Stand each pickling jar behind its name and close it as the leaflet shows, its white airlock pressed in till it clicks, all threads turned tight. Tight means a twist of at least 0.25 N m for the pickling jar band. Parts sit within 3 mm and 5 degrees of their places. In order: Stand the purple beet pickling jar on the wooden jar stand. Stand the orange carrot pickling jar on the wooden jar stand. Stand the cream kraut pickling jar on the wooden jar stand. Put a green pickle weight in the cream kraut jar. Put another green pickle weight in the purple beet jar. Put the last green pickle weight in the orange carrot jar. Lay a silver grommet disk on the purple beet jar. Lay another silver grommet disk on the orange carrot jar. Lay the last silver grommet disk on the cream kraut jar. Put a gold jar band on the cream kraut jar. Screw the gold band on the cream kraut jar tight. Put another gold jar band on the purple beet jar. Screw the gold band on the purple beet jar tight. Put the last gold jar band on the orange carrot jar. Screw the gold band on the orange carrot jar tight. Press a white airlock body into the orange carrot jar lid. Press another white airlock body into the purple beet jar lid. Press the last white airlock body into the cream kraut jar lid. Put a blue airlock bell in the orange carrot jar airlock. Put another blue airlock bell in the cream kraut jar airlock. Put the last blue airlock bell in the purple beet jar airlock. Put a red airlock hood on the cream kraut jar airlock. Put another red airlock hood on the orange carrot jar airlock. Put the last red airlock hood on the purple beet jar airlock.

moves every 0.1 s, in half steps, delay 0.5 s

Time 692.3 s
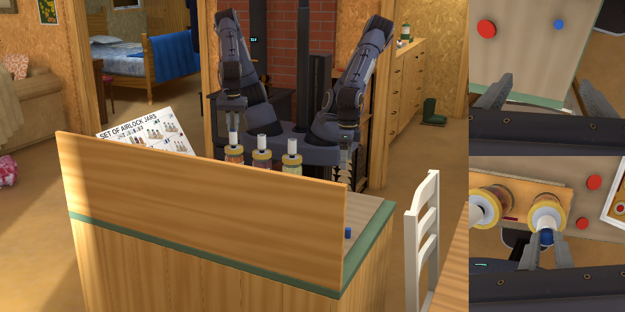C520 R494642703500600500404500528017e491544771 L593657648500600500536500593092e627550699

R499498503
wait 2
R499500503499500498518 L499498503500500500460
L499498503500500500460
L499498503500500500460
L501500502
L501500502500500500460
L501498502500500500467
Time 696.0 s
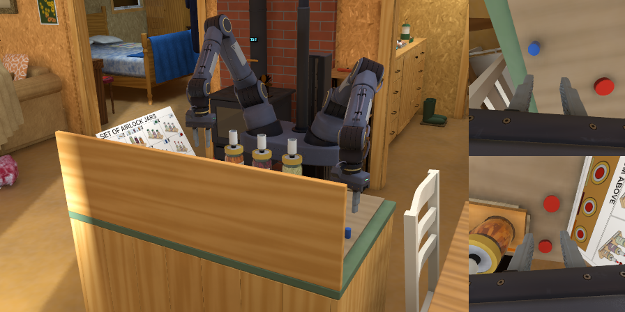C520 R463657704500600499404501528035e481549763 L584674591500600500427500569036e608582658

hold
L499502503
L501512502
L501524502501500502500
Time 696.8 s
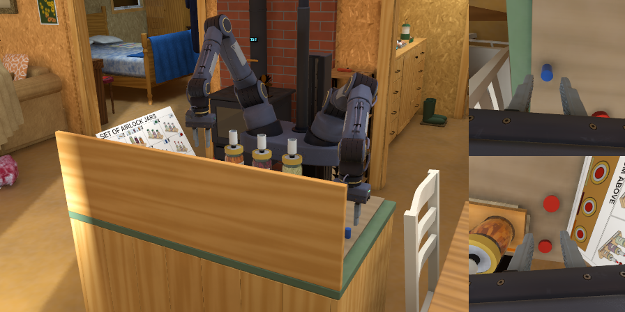C520 R463657704501600499404501528035e481549763 L582680582500600500414500552036e603592653

hold
L499498503500500500464
hold
hold
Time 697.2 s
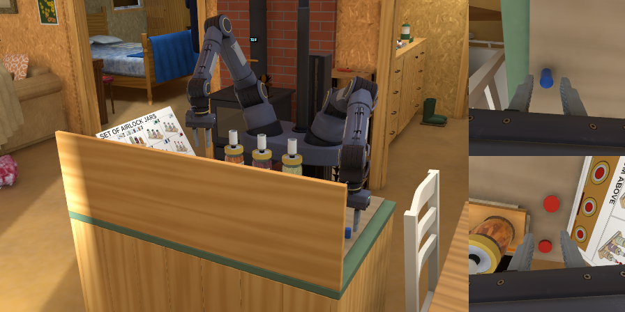C520 R463657704501600499404501528035e481549763 L582685582500600500414499552036e603595651

hold
hold
hold
L499494505
L492474523
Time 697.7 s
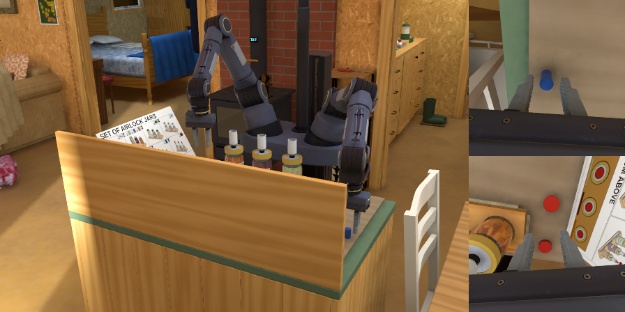C520 R463657704501600499404501528035e481549763 L582686582500600500414499552031e603596651

L485452546
L476440567
L469438582
L466438589e510422550
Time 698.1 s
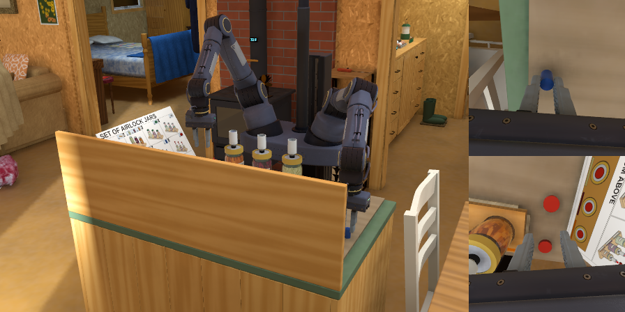C520 R463657704501600499404501528035e481549763 L582686582500600500414499552018e603596651

L469442587
L467442588
L466442586
L467442588
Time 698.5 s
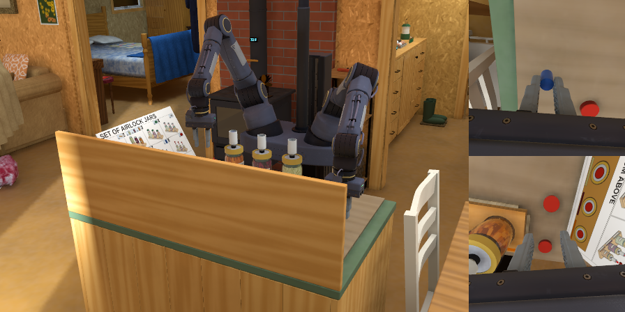C520 R463657704501600500404501528035e481549763 L578677593500600500414500552018e604584656

L467442588
L467442588
L467442588
L466440589
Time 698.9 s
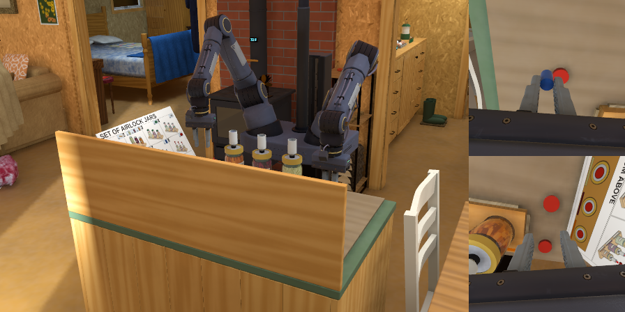C520 R463657704501600500404501528035e481549763 L571665611500600500414500552018e606568668

L467440591
L468442590
L467442588
L466442586
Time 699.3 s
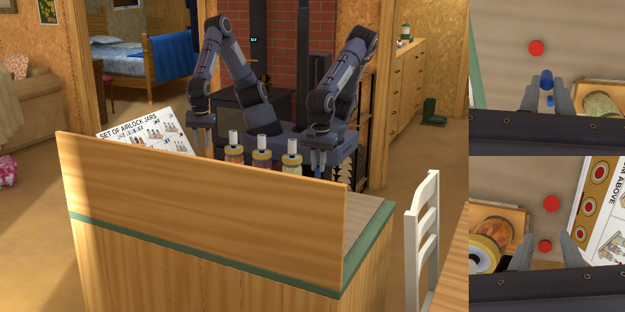C520 R463657704501600499404501528035e481549763 L565654627500600500414500552018e608557680

L467444588
L467452588
L470466584500500500500
L482500557
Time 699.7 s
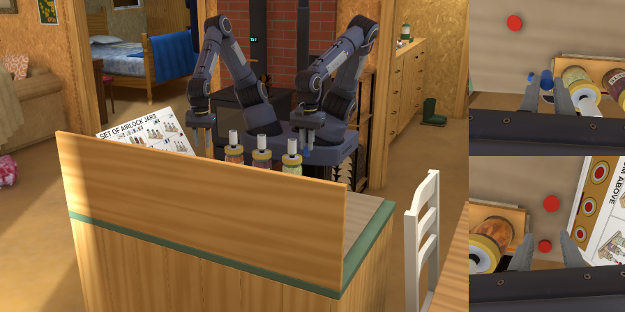C520 R463657704501600499404501528035e481550762 L558642645500600500414500552018e611549693

L492530526
L498530508
hold
L503500501500500500500
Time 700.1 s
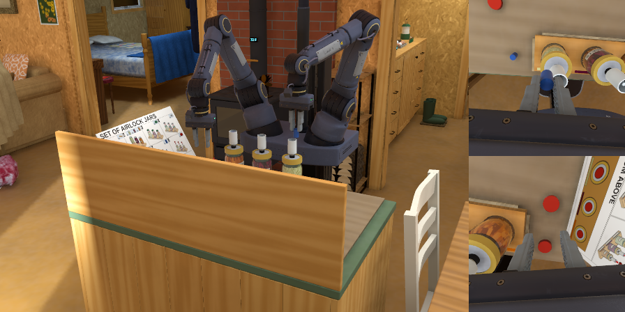C520 R463657704501600499404501528035e481550762 L551631664500600500414500552018e615546702

L501498502
L501502502
L503514501
L504528502
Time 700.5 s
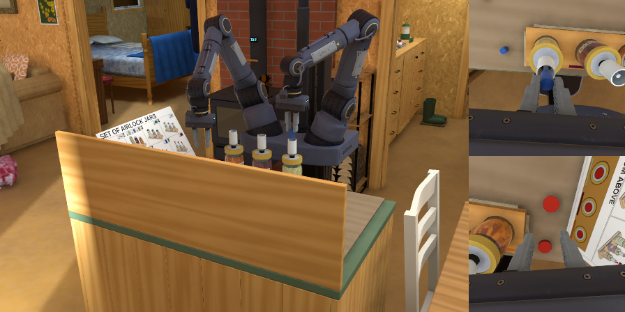C520 R463657704501600499404501528035e481550762 L548634671500600500414500552018e614546703

L504536502
L501532502
L501520502
hold
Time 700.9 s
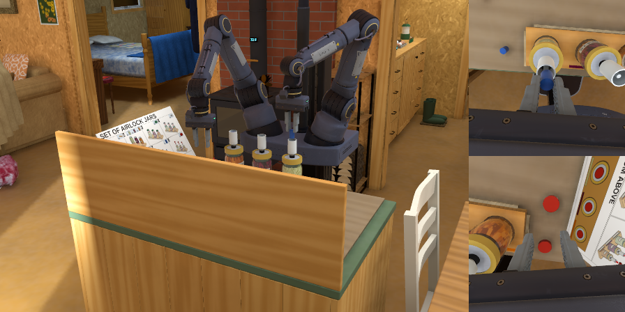C520 R463657704501600499404501528035e481550762 L548634671500600500414500552018e614546702

hold
hold
hold
hold
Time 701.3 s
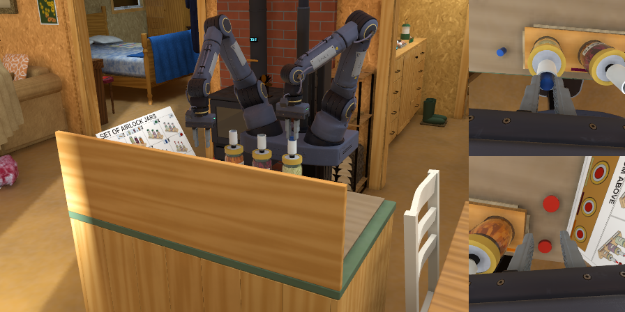C520 R463657704501600499404501528035e481550762 L548641671500600500414500552018e612546700

L503500501
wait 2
L501498502
hold
L501498502500500500518
hold
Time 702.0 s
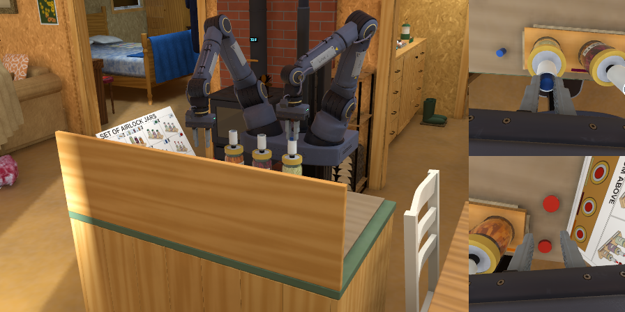C520 R463657704501600499404501528035e481550762 L548642671500600500414500552018e612546700

hold
hold
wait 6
L503496501
L514474497
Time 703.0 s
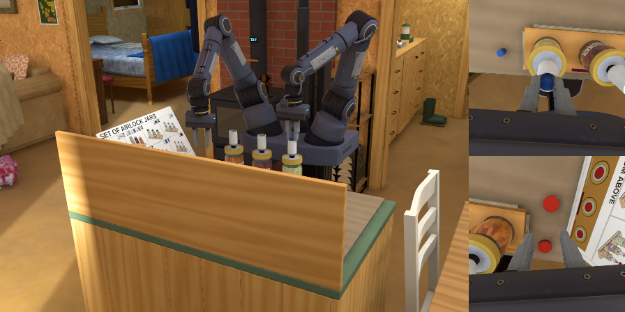C520 R463657704501600499404501528035e481550762 L549642671500600500414500552018e612546700

L530456488
L554472478
L574504469
L574540469
L563564473
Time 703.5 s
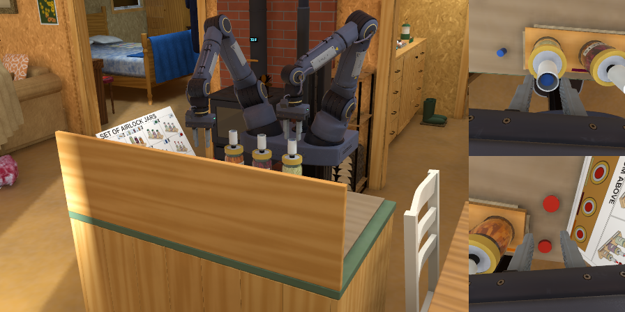C520 R463657704501600499404501528035e481550762 L549641671500600500414500552036e612546700

L553580479499500498500
L547586482
L539586484
L538590485
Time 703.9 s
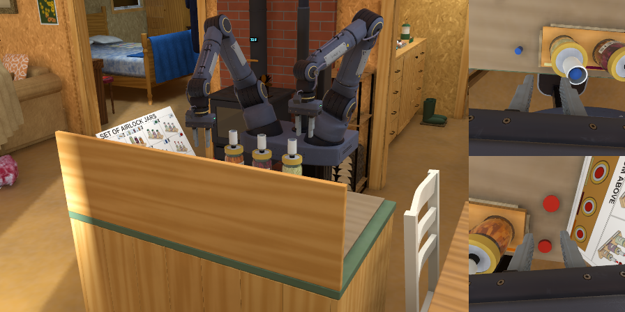C520 R463657704501600499404501528035e481550762 L559637667500600500414500552036e619545706

L532592488
L526588490
L516572496
L507552500
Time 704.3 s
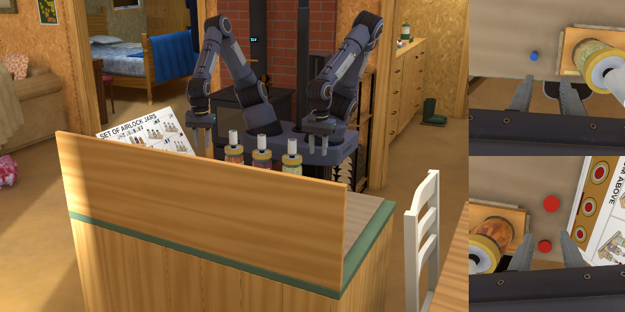C520 R463657704501600499404501528035e481550762 L572655661500600500414500552036e618547702

L501528502
hold
hold
hold
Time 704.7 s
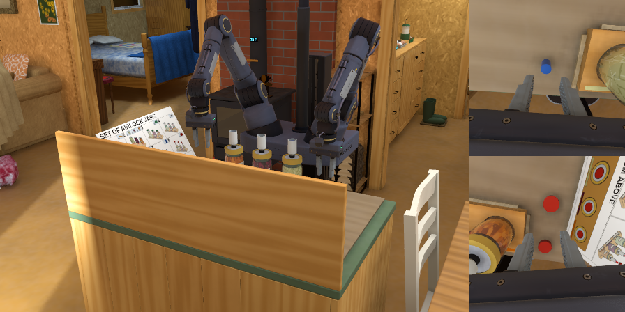C520 R463657704501600499404501528035e481550762 L578674658501600500414500552036e613551690

L499512503
L498526504
L499530503501500502500
L499526503e495516475
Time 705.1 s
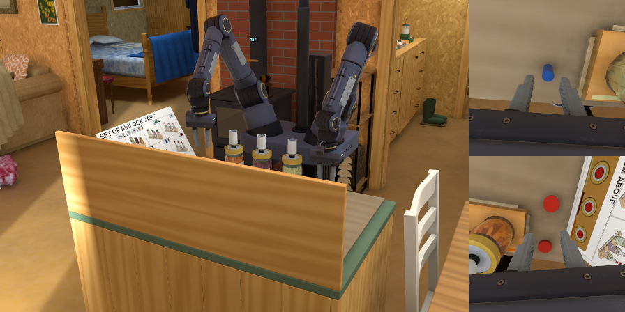C520 R463657704501600499404501528035e481550763 L578680658500600500414500552036e609554684

L501516502
hold
L501498502
hold
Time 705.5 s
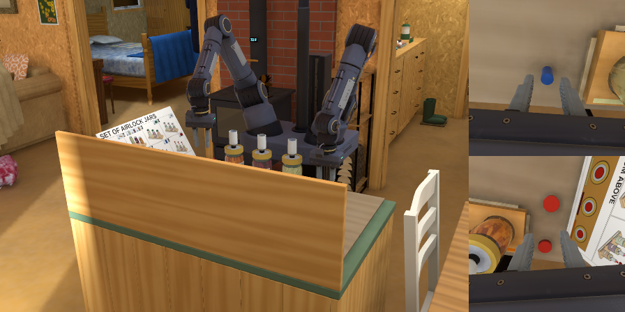C520 R463657704501600499404501528035e481550762 L577683658500600500414500552036e608555682

L501498502500500500464
hold
R501498502
hold
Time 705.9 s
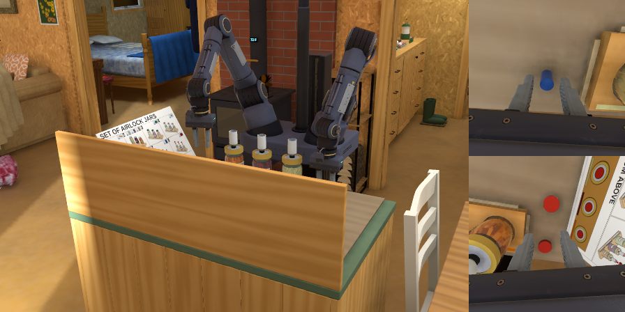C520 R463657704501600499404501528035e481549762 L578686658500600500414500551036e607558679

hold
hold
L501494502
L501464502
L499428503
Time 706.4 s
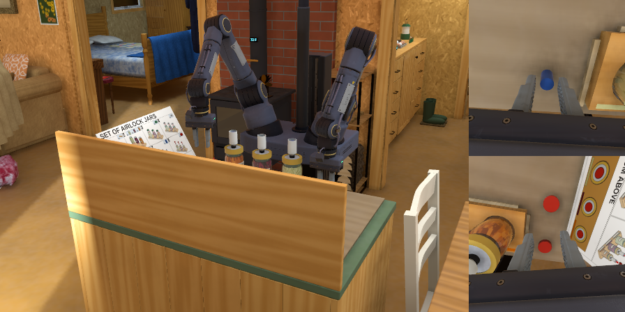C520 R463657704501600499404501528035e481549762 L578686658500600500414500551030e607558679

L499402503
L496392505
L484388509
L472392516
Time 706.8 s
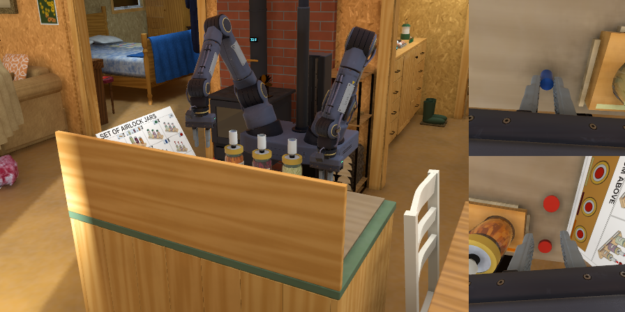C520 R463657704501600499404501528035e481549762 L578686658500600500414500552018e607557679

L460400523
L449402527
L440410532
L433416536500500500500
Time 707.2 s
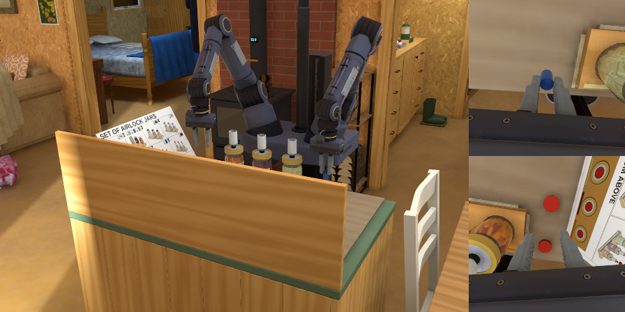C520 R463657704501600499404501528035e481549762 L577670658500600500414500551018e616550693

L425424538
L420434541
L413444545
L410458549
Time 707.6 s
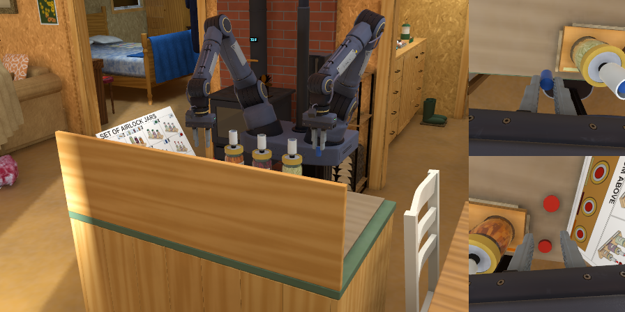C520 R463657704501600499404501528035e481549762 L571648662500600500414500552018e621546706

L405476552
L404496550
L404514550
L413530545
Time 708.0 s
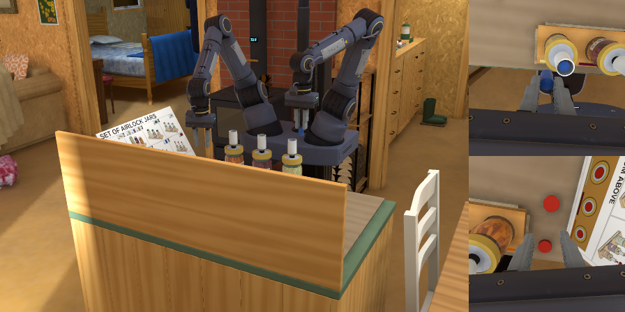C520 R463657704501600499404501528035e481549762 L556631669500600500414500551018e619545706

L446542531
L477548516
L498534504
hold
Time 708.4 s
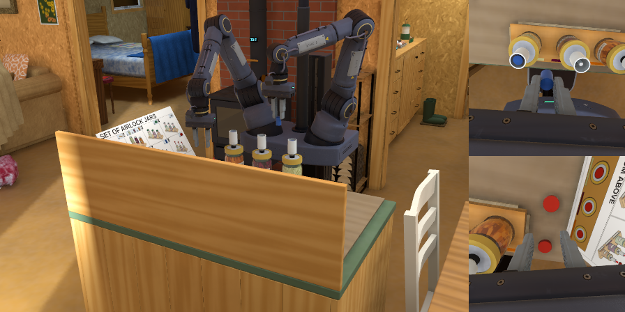C520 R463657704501600499404501528035e481549762 L534624680500600500414500551018e607546700

hold
hold
L504508502
L504520502
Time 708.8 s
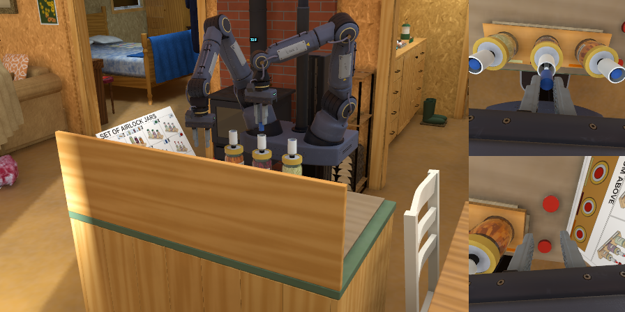C520 R463657704501600499404501528035e481549762 L521632687500600500414500551018e595548695

L503526501
L503526501
L503524501
L503520501
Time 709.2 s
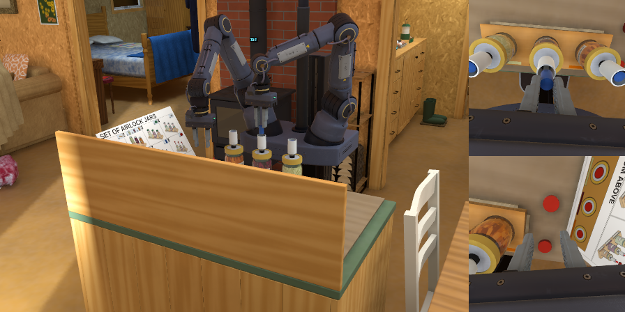C520 R463657704501600499404501528035e481549763 L521633687500600500414500551018e594548695

L501512502
hold
hold
hold
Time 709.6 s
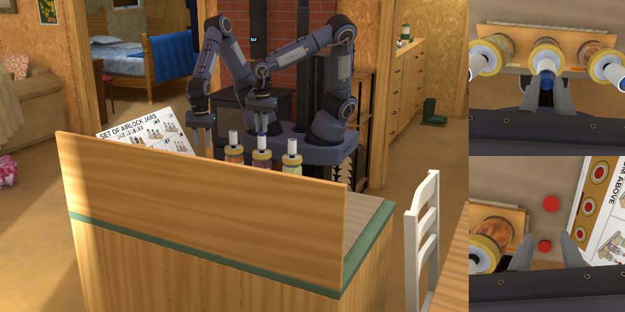C520 R463657704501600499404501528035e481549762 L521639687500600500414500552018e593549694

L503498501500500500537
hold
hold
hold
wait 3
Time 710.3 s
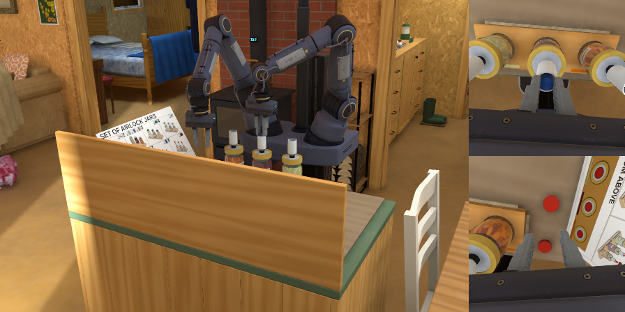C520 R463657704501600499404501528035e481549762 L521641687500600500414500552018e592549693

hold
L506486494
L516462479
L533458458
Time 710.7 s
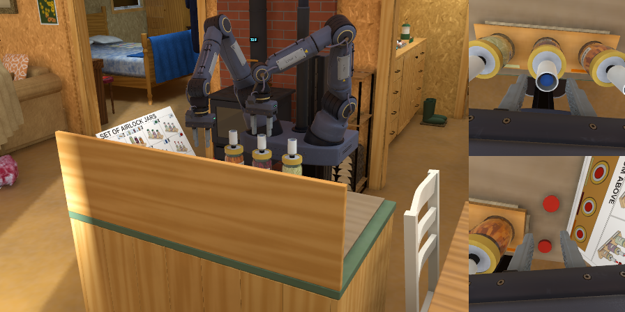C520 R463657704501600499404501528035e481549762 L521641687500600500414500551055e592549693

L552480433
L562500419
L567510411
L566516414
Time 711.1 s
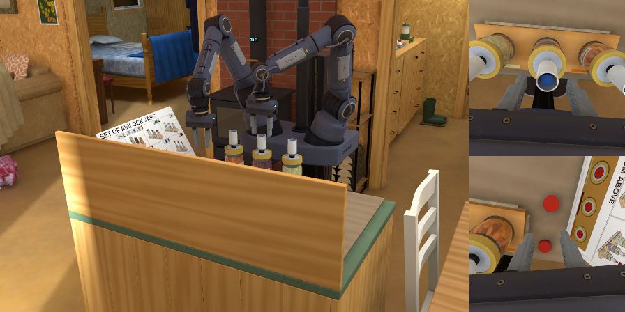C520 R463657704501600499404501528035e481549762 L522640686500600500414500552055e593549693

L564526415
L560534420
L558544423e512518468
L558554423
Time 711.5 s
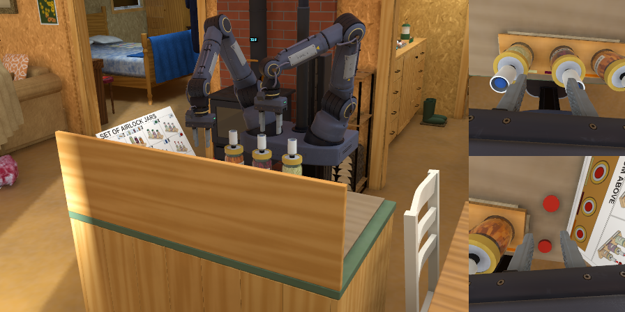C520 R463657704501600499404501528035e481549762 L531636673500600500414500551055e601548694

L553560428
L550564434
L550570434
L549570437
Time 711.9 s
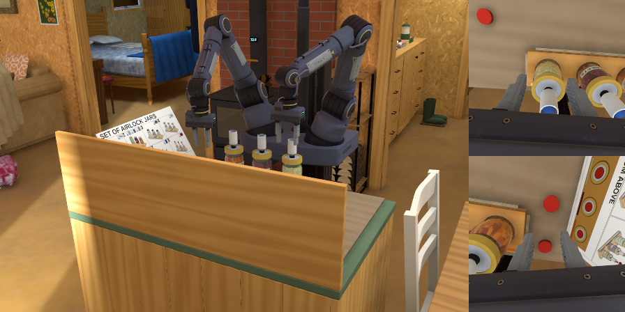C520 R463657704501600499404501528035e481549762 L544641655500600500414499552055e606550691

L549572437
L543574443
L537580449
L529578463
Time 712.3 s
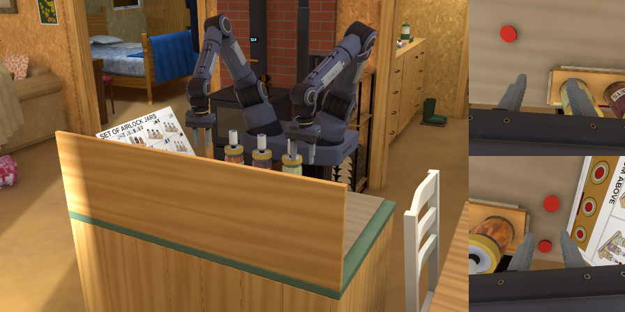C520 R463657704501600499404501528035e481549762 L555654639500600500414500552055e607555683

L513566483
L505544497
L501518502
hold
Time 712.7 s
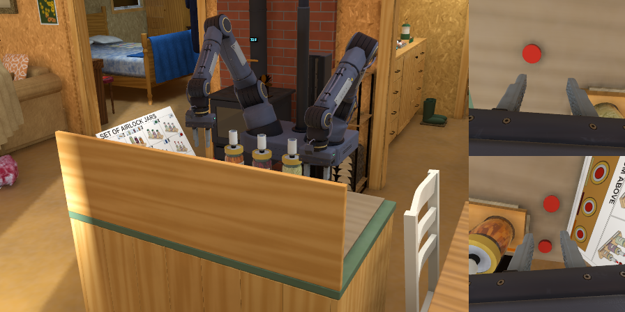C520 R463657704501600499404501528035e481549763 L565669626500600500414500552055e607563672

hold
hold
L499514503
L501530502499500498500
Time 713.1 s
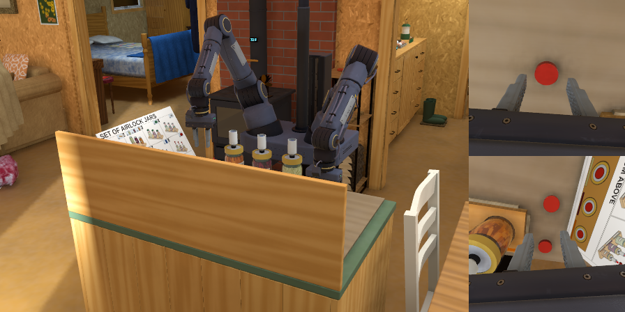C520 R463657704501600499404501528035e481549763 L569684620500600500414500552055e605571665

L501534502
L501528502
L501516502
hold
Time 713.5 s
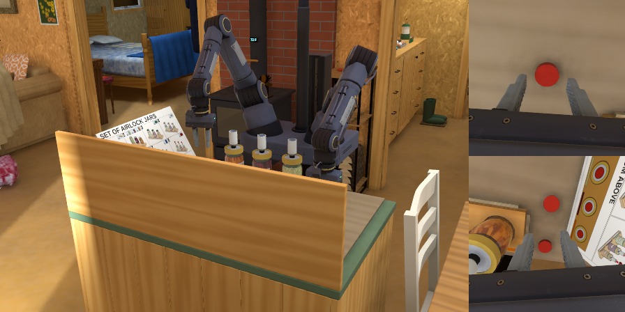C520 R463657704501600499404501528035e481549763 L569684620500600500414500551055e605571665

hold
L499498503500500500460
L499498503500500500460
L501498502500500500460
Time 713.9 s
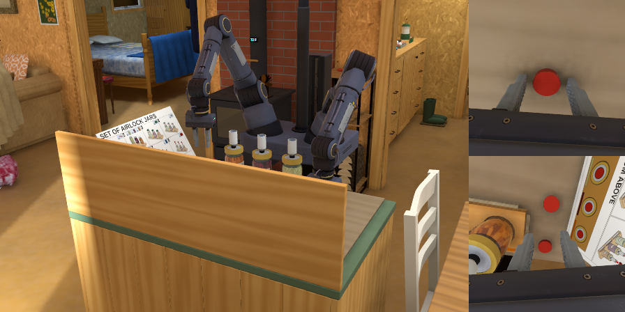C520 R463657704501600499404501528035e481549763 L569691620501600500414501551055e603575662

hold
L501498502500500500460
L501498502500500500462
L500494504
L495470512
L491440524e514464529
